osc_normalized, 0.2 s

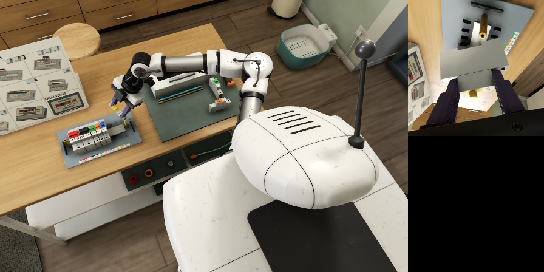R 695 219 154, -2 50 -87, -90 -39 -20, 44. Base. Camera 74 230 1118, 38 -24 -89, -40 -91 8

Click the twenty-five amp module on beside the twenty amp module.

[-0.008, 0.164, -0.133, 0.184, 0.245, -0.344, 0.37, 0.000, 0.000, 0.000]
